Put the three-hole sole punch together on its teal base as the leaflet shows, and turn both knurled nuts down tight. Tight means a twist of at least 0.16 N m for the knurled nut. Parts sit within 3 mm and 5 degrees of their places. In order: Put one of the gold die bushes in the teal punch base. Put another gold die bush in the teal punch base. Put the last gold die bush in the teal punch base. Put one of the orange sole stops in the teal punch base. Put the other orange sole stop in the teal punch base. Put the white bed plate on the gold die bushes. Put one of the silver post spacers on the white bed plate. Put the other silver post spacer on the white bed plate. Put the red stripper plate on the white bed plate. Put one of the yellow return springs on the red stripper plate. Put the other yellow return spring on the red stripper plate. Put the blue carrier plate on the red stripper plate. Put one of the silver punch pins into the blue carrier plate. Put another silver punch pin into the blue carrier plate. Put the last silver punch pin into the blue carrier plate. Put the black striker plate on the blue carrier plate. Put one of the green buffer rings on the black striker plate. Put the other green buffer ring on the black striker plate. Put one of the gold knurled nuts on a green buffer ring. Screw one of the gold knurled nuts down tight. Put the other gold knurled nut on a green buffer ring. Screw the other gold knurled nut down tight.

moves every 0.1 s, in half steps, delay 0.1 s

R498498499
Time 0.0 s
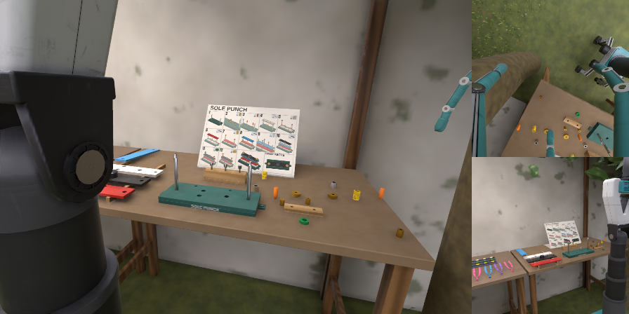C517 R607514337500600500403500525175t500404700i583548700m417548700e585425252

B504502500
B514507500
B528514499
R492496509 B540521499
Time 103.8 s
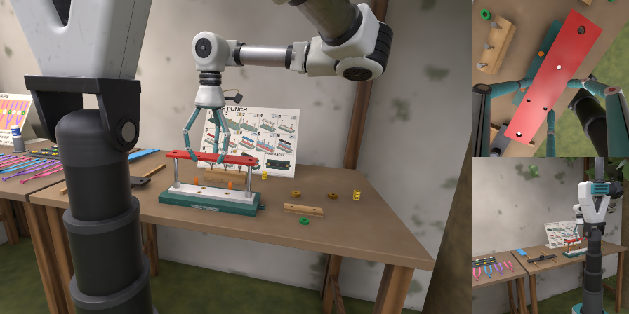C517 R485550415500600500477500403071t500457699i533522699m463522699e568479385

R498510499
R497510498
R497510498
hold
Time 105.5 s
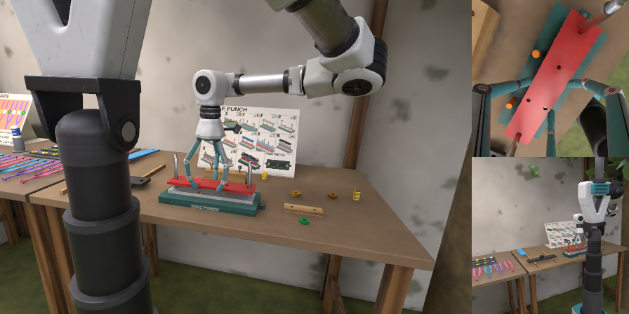C517 R485572415500600499477499403073t500455700i533523699m463523699e566487382

Rt500498500i503501500m497501500
Rt500495500i507503500m494502500
Rt500489500i514506500m490504500
Rt500491500i512505500m491504500
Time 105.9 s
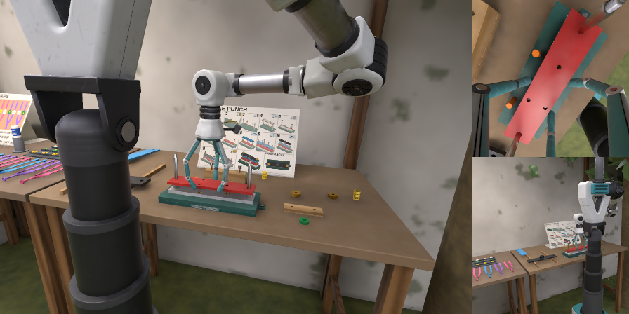C517 R485572415500600500477500403080t500452700i537524699m460525699e566487382

hold
Ri502500500
hold
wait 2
R500478500t500505500i495497500m505497500
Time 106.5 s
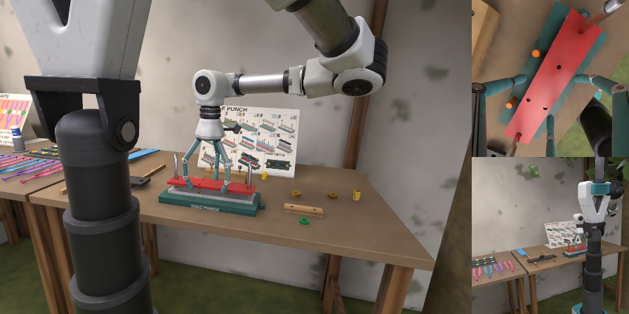C517 R485572415500600500477500403101t500443700i549529699m451528699e566487382

R506458506t500511500i490494500m510494500
R527446529t500512500i490494500m511494500
R551450557t500512500i490494500m511494500
R577462583t500512500i490494500m510494500
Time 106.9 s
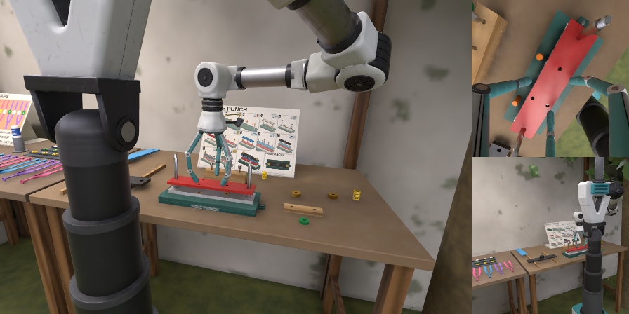C517 R487566417500600500477500403077t500455700i539523699m461523699e567485382

R594476601t500512500i490494500m510494500
R603488609t500512500i490494500m510494500
R607496614t500512500i490494500m510494500
R606502616t500503500i497498500m502499500
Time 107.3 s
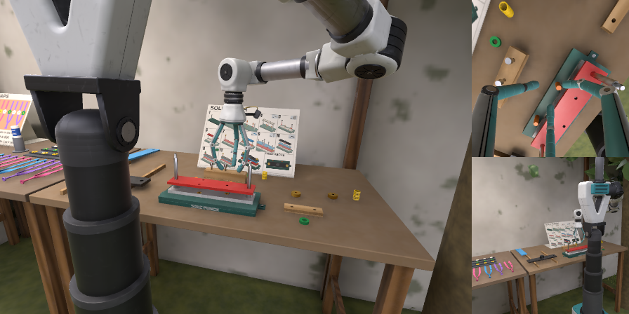C517 R503562434500600499477499403046t500471700i526515699m474515699e571478380

R606506616t500507498i492495498m508495498e502480511
R604510612t500503500i497498500m503498500
R602516608t500503500i497498500m503498500
R589526595t500506498i493496498m507496498
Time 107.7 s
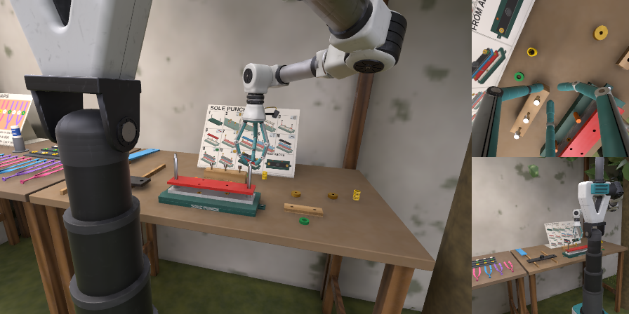C517 R521564454500600499477499403031t500478699i519511699m481511699e572475382

R572534577t500499500i500500501m500500501
R547542549i502501501
R524540525
R509528508
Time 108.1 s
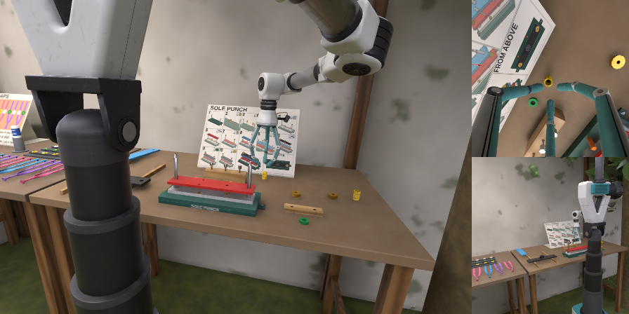C517 R533570466500600499477499403031t500478699i519511699m481511700e568476387

R501514503
hold
hold
hold
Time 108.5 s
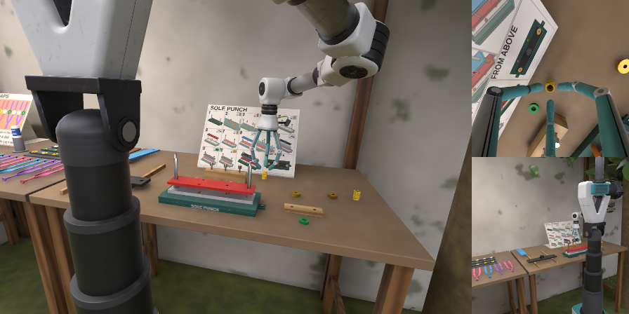C517 R534573467500600500477500403032t500477699i519511699m481511700e567478388

hold
R498514499
R498530499
R499540497
R499538497
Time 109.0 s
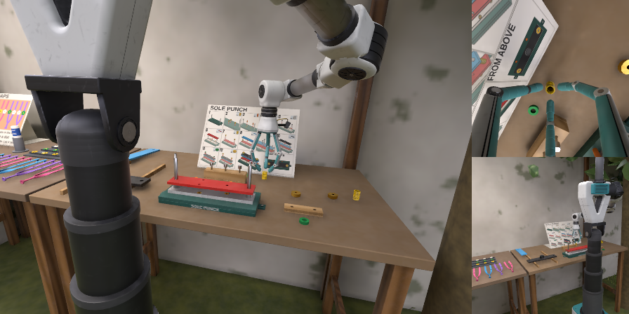C517 R534576467500600499477500403032t500477699i519511699m481511700e566478388

R498524499
hold
R496502500
Rt500502500i498499500m503498500
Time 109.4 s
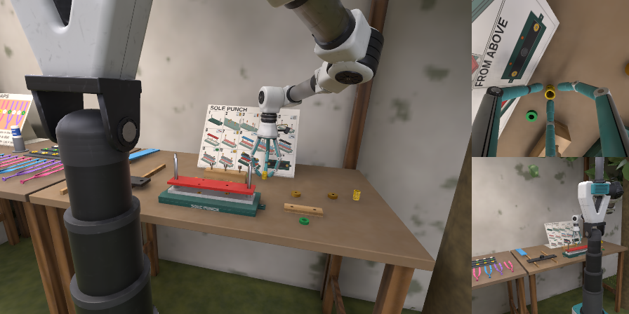C517 R534581467500600500477500403032t500477699i519511699m481511700e565481388

Rt500504500i496498500m505497500
Rt500504500i496498500m505497500
Rt500504500i496498500m505497500
Rt500504500i496498500m505497500
